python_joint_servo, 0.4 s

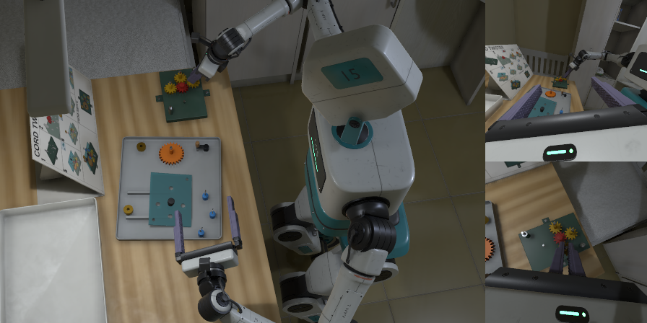R joints 21 87 -26 125 -119 76 67, 433 -443 71, 40 -20 -89, -45 -89 0, 10. L joints 30 45 -14 105 -53 72 -37, 437 108 259, 2 -99 -10, -94 -6 33, 128. Torso joints 308. Base. Camera 491 847 1814, -9 -49 -87, -99 10 5
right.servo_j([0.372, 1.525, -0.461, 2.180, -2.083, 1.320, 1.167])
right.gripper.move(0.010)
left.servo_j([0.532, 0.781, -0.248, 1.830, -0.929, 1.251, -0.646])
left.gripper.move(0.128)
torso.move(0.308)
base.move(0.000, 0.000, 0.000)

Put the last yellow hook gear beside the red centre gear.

right.servo_j([0.350, 1.503, -0.481, 2.174, -2.129, 1.306, 1.190])
right.gripper.move(0.000)
